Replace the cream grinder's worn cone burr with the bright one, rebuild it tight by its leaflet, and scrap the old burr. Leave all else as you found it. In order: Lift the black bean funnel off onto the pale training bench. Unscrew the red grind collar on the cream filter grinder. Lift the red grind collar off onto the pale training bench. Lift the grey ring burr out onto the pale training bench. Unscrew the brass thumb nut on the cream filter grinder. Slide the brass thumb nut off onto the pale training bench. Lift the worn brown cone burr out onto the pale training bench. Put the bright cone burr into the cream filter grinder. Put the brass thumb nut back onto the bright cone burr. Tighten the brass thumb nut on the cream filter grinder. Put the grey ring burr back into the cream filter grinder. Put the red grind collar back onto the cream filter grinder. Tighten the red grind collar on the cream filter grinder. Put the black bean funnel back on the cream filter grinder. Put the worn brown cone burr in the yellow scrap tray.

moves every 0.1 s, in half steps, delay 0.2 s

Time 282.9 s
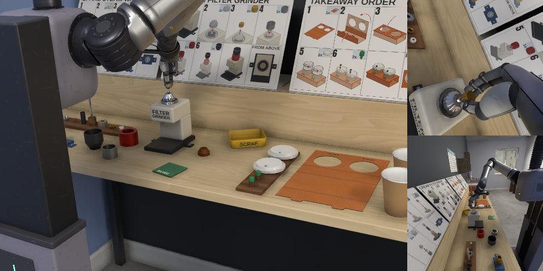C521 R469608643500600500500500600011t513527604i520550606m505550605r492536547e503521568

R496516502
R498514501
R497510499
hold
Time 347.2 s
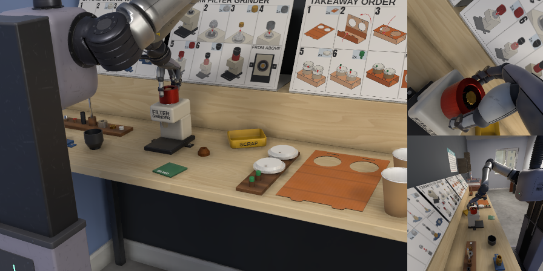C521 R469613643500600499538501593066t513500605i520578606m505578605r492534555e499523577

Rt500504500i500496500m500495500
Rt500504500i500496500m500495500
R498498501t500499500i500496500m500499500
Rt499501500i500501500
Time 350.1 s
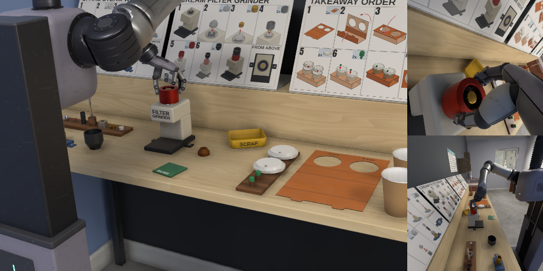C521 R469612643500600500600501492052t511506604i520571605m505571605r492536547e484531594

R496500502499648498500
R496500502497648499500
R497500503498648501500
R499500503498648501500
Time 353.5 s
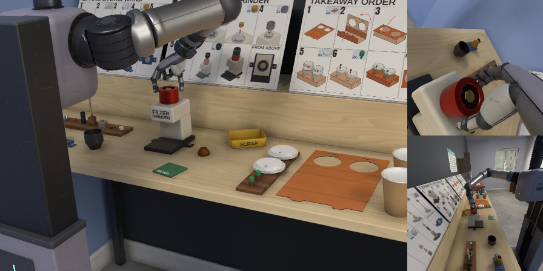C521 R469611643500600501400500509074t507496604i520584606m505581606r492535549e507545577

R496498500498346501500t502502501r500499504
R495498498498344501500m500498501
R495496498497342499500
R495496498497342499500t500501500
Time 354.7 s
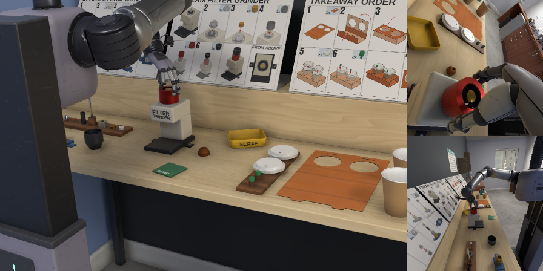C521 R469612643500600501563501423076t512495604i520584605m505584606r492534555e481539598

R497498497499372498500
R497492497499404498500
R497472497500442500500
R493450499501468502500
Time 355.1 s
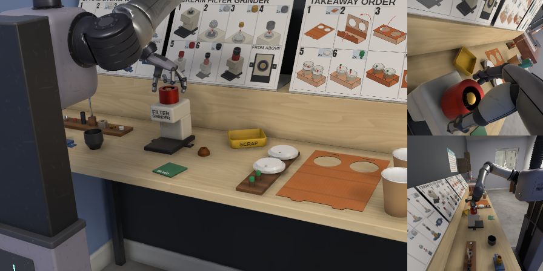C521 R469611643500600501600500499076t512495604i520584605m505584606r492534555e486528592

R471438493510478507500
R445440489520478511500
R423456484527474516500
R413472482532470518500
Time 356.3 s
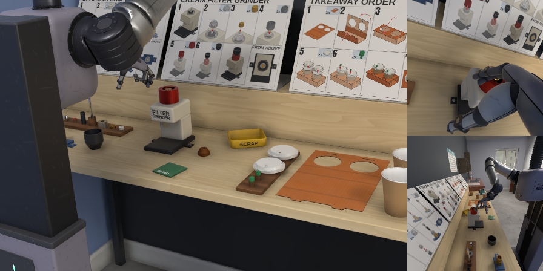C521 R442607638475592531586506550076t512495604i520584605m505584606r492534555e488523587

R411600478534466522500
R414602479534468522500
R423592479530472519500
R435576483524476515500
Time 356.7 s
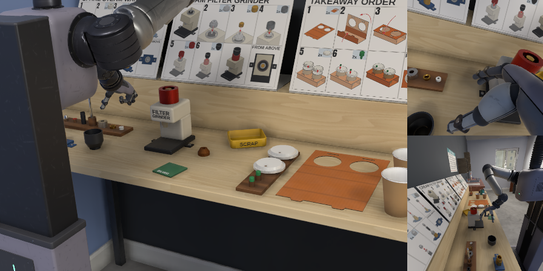C521 R426623635458581541574504568076t512495604i520584605m505584606r492534555e483542598

R457548486517484510500
hold
hold
hold
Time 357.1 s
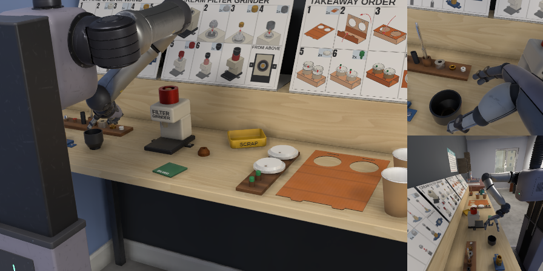C521 R417633633447572545565501576076t512495604i520584605m505584606r492534555e479553601

hold
hold
R492514512t500502500
R484528523t500509502i500496501m500496500r500500499
R474538531t500502500i500499500m500499500r500500501
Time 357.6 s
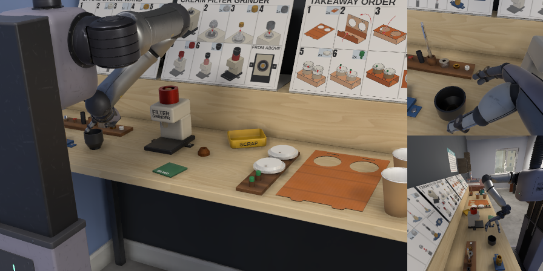C521 R416634633446571546564500577076t512495604i520584605m505584606r492534555e478555602

R470542531t500507501i500496501m500496500r500500499
R468540527t500498499i500499499r500500501
R471536524t500501499i500497499m500496499
R479526516t500500499m500495500
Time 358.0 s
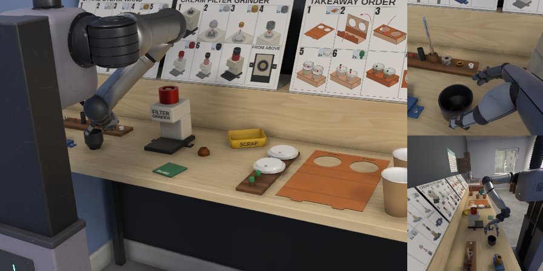C521 R412640637446571546564500577067t512501605i520581606m505581606r492534555e474561603

Rt500503500i500496500m500495500
Rt500504500i500494500m500495500
Rt500504500i500494500m500495500
Rt500503500i500495500m500495500
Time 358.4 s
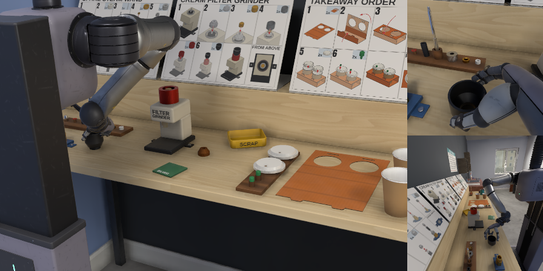C521 R409644640446571546564500577061t513502605i520577605m505575605r492534556e471564604

Rt500504500i500495500m500495500
Rt500499500i500494500m500501500
Rt500503500i500499500m500499500
Rt500511500i500496500m500495499r500500498
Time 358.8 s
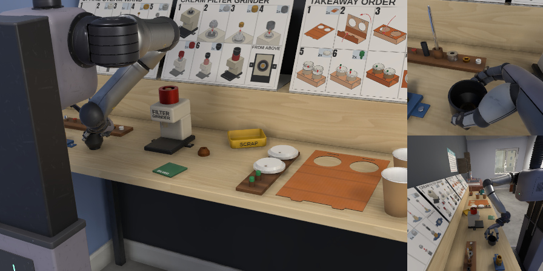C521 R409644640446571546564500577054t513504605i520571605m505571605r492534556e471564604

R502500499t501520499i499493500m500491499
Rt501522498i499491499m500490498r500500497
Ri499489499m500489498
Rt501521498r500500498
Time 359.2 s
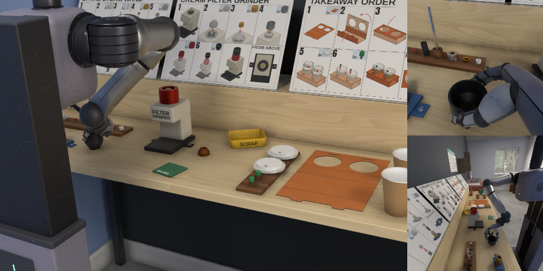C521 R409644640446571546564500577052t513506605i520571605m505571605r492534554e471564604

Rr500500498
Rr500500498
hold
R498492501r500500498
R498480501
R511458500
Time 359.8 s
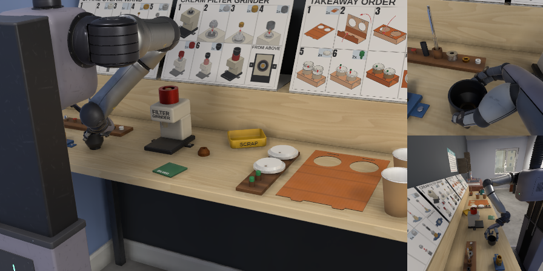C521 R410644640446571546564500577052t513506605i520570605m505570605r492534550e471564604

R532436499r500501498
R555414500
R571400501
R579390500
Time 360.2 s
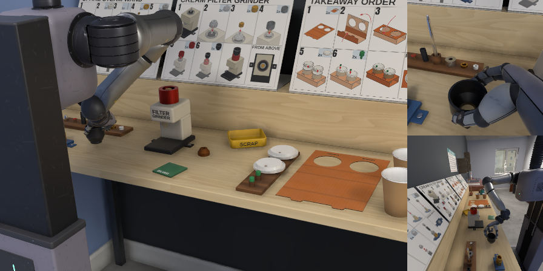C521 R412638640446571546564500577052t513506605i520570605m505570605r492535548e473559604

R581386501r499501499
R583386500
R586388501
R590390501
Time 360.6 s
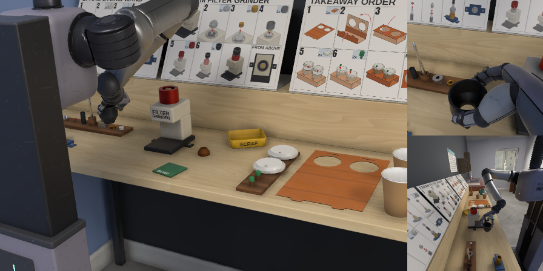C521 R424622640446571546564500577052t512506605i520570605m505570605r491536547e484543597

R595394502
R601402501
R610412501
R620434504
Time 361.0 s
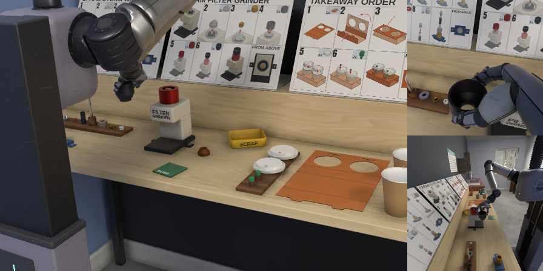C521 R441603641446571546564500577052t512506605i520570605m505570605r491536547e498523578

R627460505
R621484507
R606504508
R577512505
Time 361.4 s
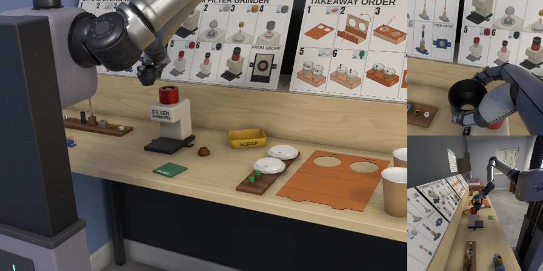C521 R458595641446570546564500577052t512506605i520570605m505570605r491536547e504518563

R545512502
hold
R504502500
hold
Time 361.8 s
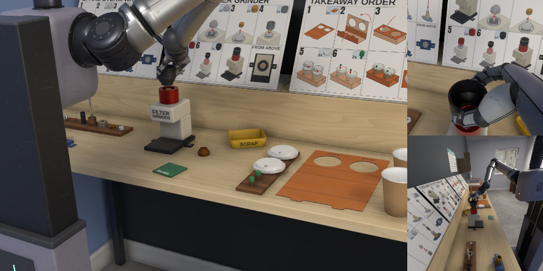C521 R470597642446570546564500577052t512506605i520570605m505570605r491536547e509521554

hold
R498506501
R496512502499500498500
R496518502e508518508
R496520502
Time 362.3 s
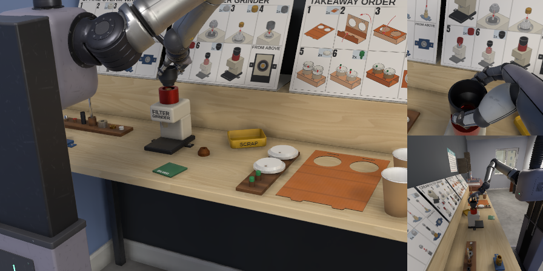C521 R470597642446571546564500577052t512506605i520570605m505570605r491536547e510521554

R498520501
R498518501
hold
hold
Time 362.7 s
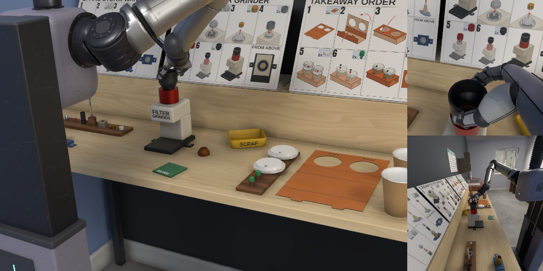C521 R470601642446571545564500577052t513506605i520570605m505570605r491536547e511524556

hold
hold
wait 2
R496500502
hold
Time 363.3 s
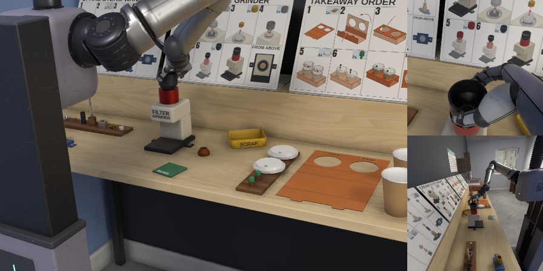C521 R470602642446571545564500577052t513506605i520570605m505570605r491536547e511525556

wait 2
Rt501511500i500495500m500495500
R496494502t499500500i500499500m500499500
R496474500t500499500i500502500m500501500
R501452497497498499500t500498500i500503500m500503500
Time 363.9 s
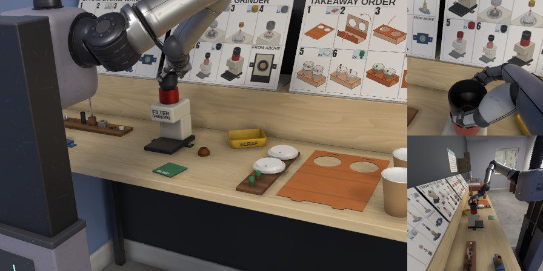C521 R470602642446571545564500577053t513505605i520570605m505571605r491536547e511525556

R521452478491498491500t500497500i500504500m500504500
R545470458484496479500t500501500i500499500m500499500r501498509
R560500443480494470500t501509500i499494500m500494499r501498508
R564526441476492465500t501518499i499490499m500490498r500499504
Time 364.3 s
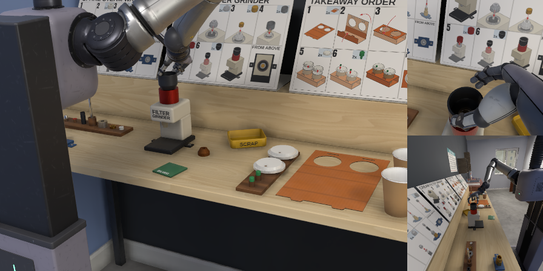C521 R471596641447573543563500577059t512502605i520574605m505574605r491536547e509520554

R558550444475492463500t500503500i500499500m500499500r500500503
R552570449472492462500i501503500m500503501
R542588453472490462500m500505501
R535602456472490462500
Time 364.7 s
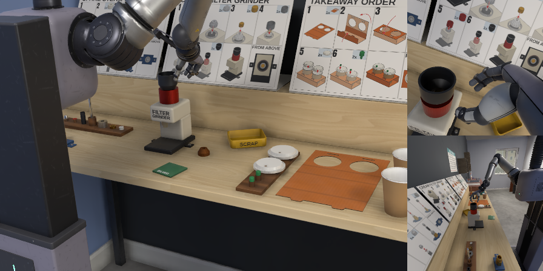C521 R483602631462588530560498580046t513510605i520569605m505569605r492534555e503510551

R530614460474490461500i500501500
R525620463475490463500
R521624464475490463500
R518622466476490465500
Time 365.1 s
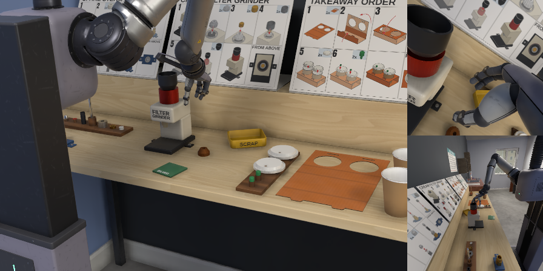C521 R488617624477596517556498583051t512508605i520571605m505571605r492534556e501512559

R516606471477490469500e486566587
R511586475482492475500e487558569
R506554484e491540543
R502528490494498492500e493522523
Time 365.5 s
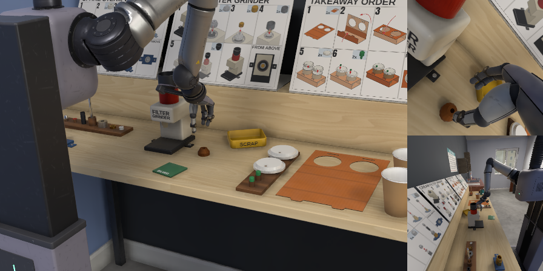C521 R492637619496600503550500586051t512508605i520571605m505571605r492534556e499523577

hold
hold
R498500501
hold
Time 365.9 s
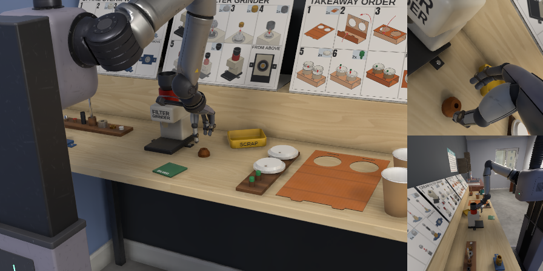C521 R493641617500600500550500587051t512508605i520571605m505571605r492534556e498526580

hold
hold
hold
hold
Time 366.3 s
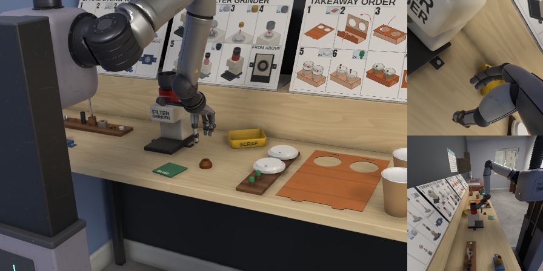C521 R493641617500600500550500587051t512508605i520571605m505571605r492534556e498526580

hold
R500498480499510498500
R502498460499522498500
R503498433499534498500
R505498417500544500500
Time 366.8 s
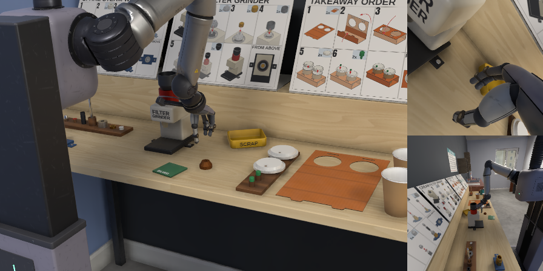C521 R493641615500600500553500585051t512508605i520571605m505571605r492534556e498526580

R506498405500550500500
R507500403500552500500
R505500412499546498500
R503500429499538498500
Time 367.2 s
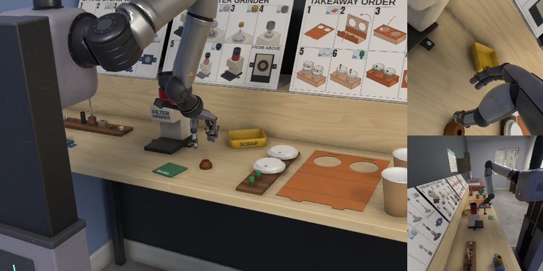C521 R494641602500600500572500569051t512508605i520571605m505571605r492534556e501527577

R500498452499524498500
R499498474500514500500
hold
hold
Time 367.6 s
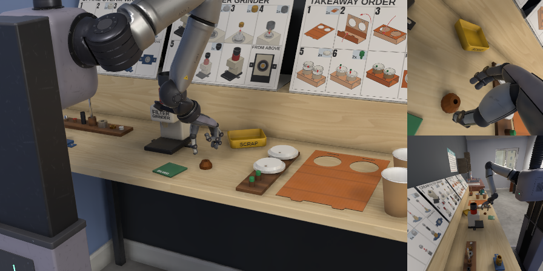C521 R495641593500600500582500557051t512508605i520571605m505571605r492534556e503528575

hold
hold
R498518505t500501500i500499500m500499500
R499536507t500507500i499496500m500496500r500500499
R500550509t500502500i500498500m500499500
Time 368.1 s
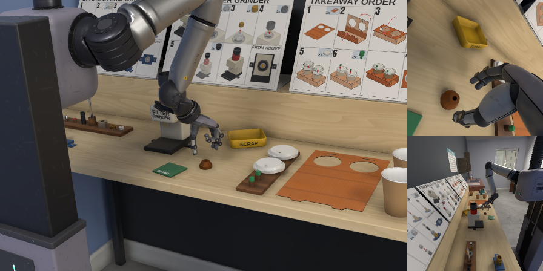C521 R495641592500600500583500556051t512508605i520571605m505571605r492534556e503528575

R499552507t500507499i500495500m500496499r500500498
R498550505t500504500i500495500m500495500r500500501
R496544502i500495500r500500501e508548512
R498532501t500504500i500495500m500496500e507536506
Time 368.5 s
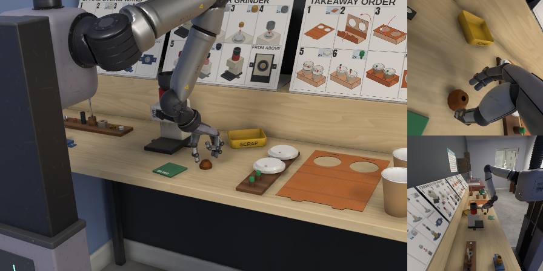C521 R495649594500600500583500556040t513514604i520566605m505567605r492534555e504537578

R497518499t500504500i500495500m500495500e505522502
Rt500499500i500495500m500495500e501510502
Ri500498500m500496500
Rt500502500i500499500m500499500
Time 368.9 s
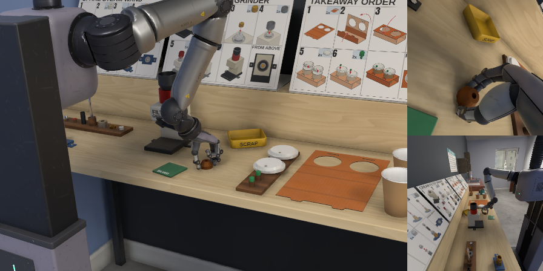C521 R495653594500600500583500556033t513516605i520561605m505562605r492534556e505541579

Rt501509498i500497499m500498499r500500499
Rt501516497i499494499m500495498r500500497
Rt502518496i499492498m500493498
R498500501i499491498
Ri499490498m500492498r500500498
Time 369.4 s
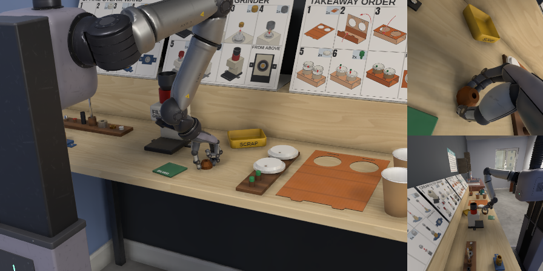C521 R495653594500600500583500556030t513518604i520560605m505560605r492534554e505541579

R500498500t501517496r500500498
R498486501
R502472504i499492498r500500498
R521460528500496500500t502514497i499493499m500493498r500500498
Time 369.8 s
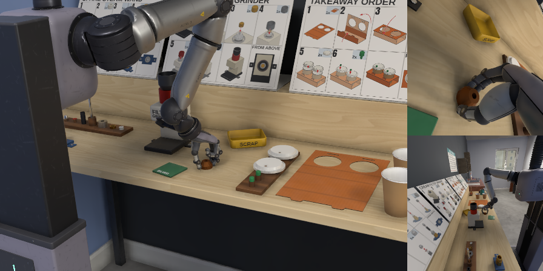C521 R495652594500600500583500556029t512518604i520559605m505560605r492534551e505541579

R545456557500494500500t502512498i499494499m500495499r500500498
R567454586499490498500r500501498
R581454604499490498500t501515497i499493498m499493498
R588454614500490500500t501516496i499492498m499492497
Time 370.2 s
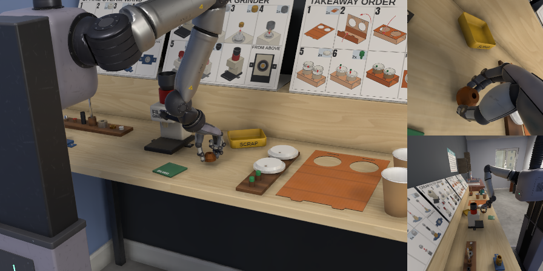C521 R501647600500600500582500558030t513518604i520560605m506560605r492534549e503533577

R590456618500490500500t501517496i499491498r500501499e474466510
R590458618500488500500
R589462616502488499500
R579466605502488499500
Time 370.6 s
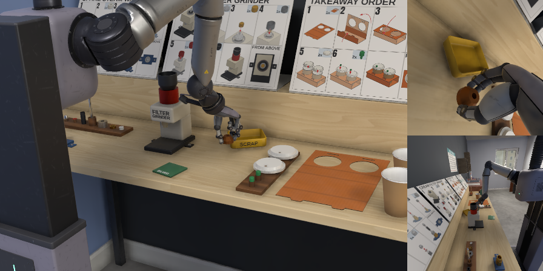C521 R513641615500600499579501562029t513518604i520559605m505560605r492535548e500527578

R562474586
R539482557
R520488530
hold
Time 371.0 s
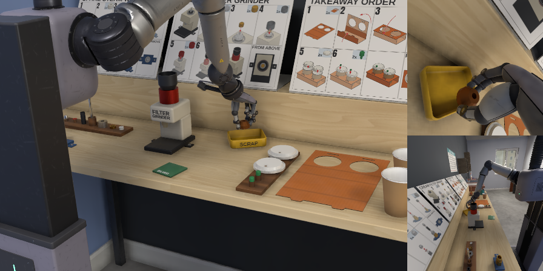C521 R526637632500600500575500566029t513518604i520559605m505560605r492536547e495527584

hold
hold
hold
R493524503500506500500
R490548507501512497500
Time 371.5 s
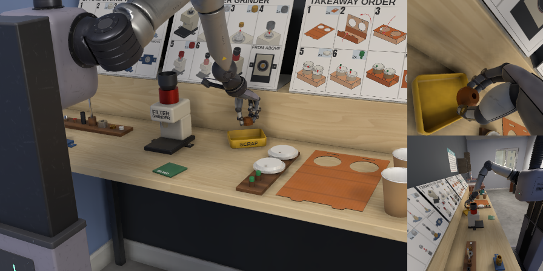C521 R527636634500600500575500566029t513518604i520559605m505560605r492536547e494527585

R490572507
R492578506501510497500
R495568502
R496550500500502500500t501513497i499494498m500494498
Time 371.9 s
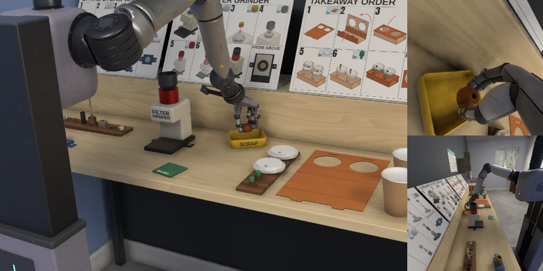C521 R526645635501600500578499562029t513518604i520559605m505560605r492536547e494535588

Rt500504499i500498499m500498499
Rt500499500i500501500m500501500
Rt500498500i500502500m500502500
Rt500497500i500503500m500503500
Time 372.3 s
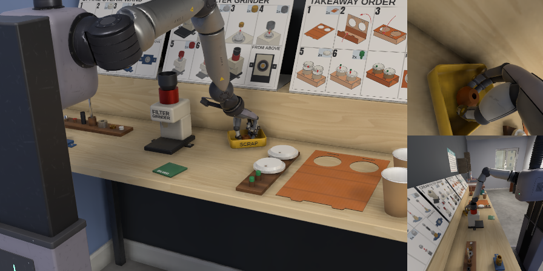C521 R526652635501600500579499562031t512516604i520560605m505561605r492536547e495541590

Rt500496500i500504500m500504500
Rt500495500i500506500m500505500r500499504
Rt500497500m500504500r500498505
Rr500498505
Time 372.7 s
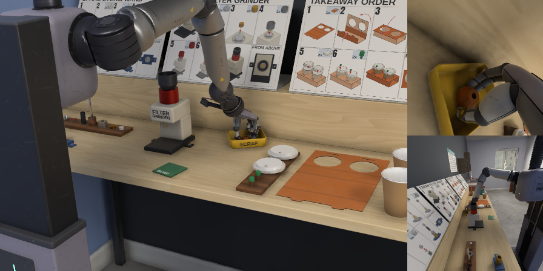C521 R526652635501600500579499562038t512513604i520564605m505564605r492536547e495541590

Rr500499504
Rr500500503
hold
R499496498
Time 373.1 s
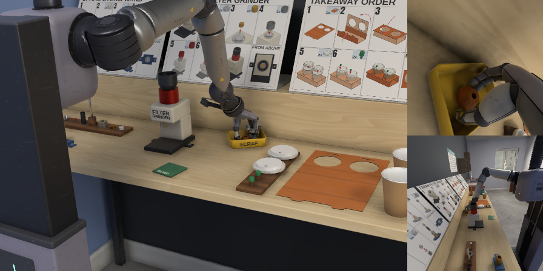C521 R526652635501600500579499562044t512511604i520567605m505567605r492534554e495541590

Rr500500501
hold
R497498499
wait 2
R497464499
R496430495503502501500
R487404480512504508500
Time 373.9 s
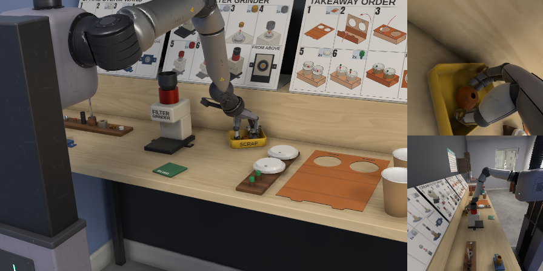C521 R526651635501600500579499562044t512511604i520567605m505567605r492534555e495540589

R473398459523508518500t500496500i500504500m500505500
R464398444533510525500t500488500i500513500m500513500
R458400440539512529500t500480499i500517500m500520500e580440335
R459412446536510526500t501482499i500515500m500517500
